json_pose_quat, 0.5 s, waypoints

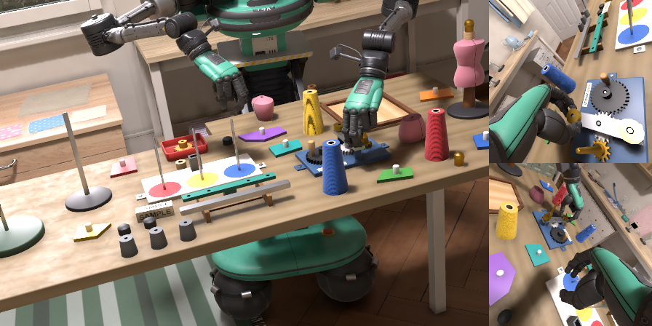R 518 -134 140, 0 0 -100, 71 71 -1, 30, tips 15 24 125, 24 69 125, 6 69 126, -10 40 66, -22 39 60. L 666 134 61, 0 -1 -100, -77 64 -1, 18, tips 21 -31 123, 24 -67 126, 5 -62 124, -10 -42 56, -22 -41 51. Camera 2001 -187 671, -91 4 -42, 11 98 -14
{"right": {"position": [0.518, -0.134, 0.140], "rotation": [0.001, -0.383, -0.924, 0.003], "gripper": 0.030, "thumb": [0.015, 0.024, 0.125], "index": [0.024, 0.069, 0.125], "middle": [0.006, 0.069, 0.126], "ring": [-0.010, 0.040, 0.066], "little": [-0.022, 0.039, 0.060]}, "left": {"position": [0.666, 0.134, 0.061], "rotation": [0.000, -0.423, 0.906, -0.006], "gripper": 0.018, "thumb": [0.021, -0.031, 0.123], "index": [0.024, -0.067, 0.126], "middle": [0.005, -0.062, 0.124], "ring": [-0.010, -0.042, 0.056], "little": [-0.022, -0.041, 0.051]}}

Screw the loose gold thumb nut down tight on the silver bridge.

{"right": {"position": [0.517, -0.135, 0.140], "rotation": [0.001, -0.383, -0.924, 0.002], "thumb": [0.015, 0.024, 0.124], "little": [-0.021, 0.039, 0.060]}, "left": {"position": [0.664, 0.130, 0.064], "rotation": [-0.001, -0.310, 0.951, -0.008], "gripper": 0.003, "thumb": [0.011, -0.038, 0.122], "index": [0.023, -0.059, 0.124], "middle": [0.006, -0.060, 0.124], "ring": [-0.010, -0.043, 0.056], "little": [-0.021, -0.041, 0.051]}}
